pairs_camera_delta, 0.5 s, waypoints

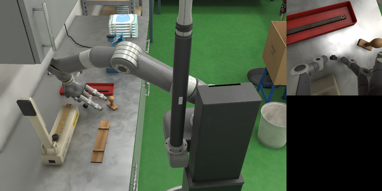R -310 25 1602, 25 55 80, 90 18 -40, 39, tips 0 -32 175, 30 124 158, 0 30 178, -30 124 158. Base. Camera 1980, -2 -77 -63

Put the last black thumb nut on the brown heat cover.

position x=+2 y=+21 z=+15 rotation rx=+0.0 ry=-0.4 rz=-0.3 grip=-6 thumb thumb_x=+0 thumb_y=+4 thumb_z=+0 index index_x=+0 index_y=+0 index_z=+0 middle middle_x=+0 middle_y=-7 middle_z=+0 ring ring_x=+0 ring_y=+0 ring_z=+0 | base forward=+0 left=+0 turn_left=+0.0
